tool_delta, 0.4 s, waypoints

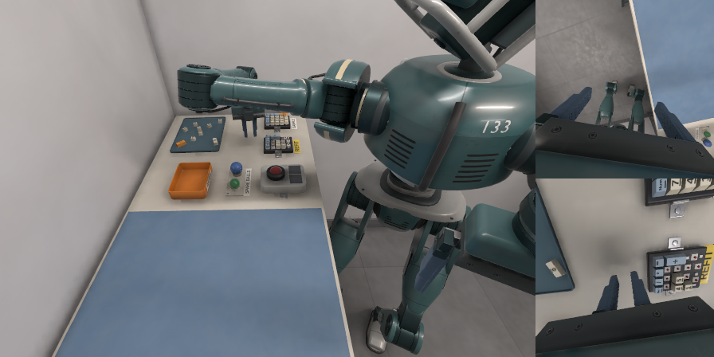R -80 530 836, 0 100 3, 99 -1 11, 22. L 229 310 125, 0 100 0, -87 0 50, 110. Base. Camera 586, -2 67 74, 100 3 0

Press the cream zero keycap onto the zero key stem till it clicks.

R531395509502522484499 L500500500 B501500500
